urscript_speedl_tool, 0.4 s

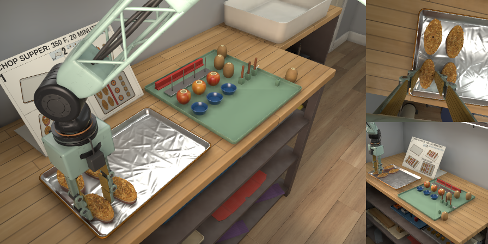R -225 689 500, 0 100 0, 66 0 75, 54. Camera 728, -1 65 76, 100 1 0

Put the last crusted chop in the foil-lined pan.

speedl(in_tool([-0.001, 0.001, 0.002, 0.00, 0.00, 0.00]), a=5)
rq_move(154)
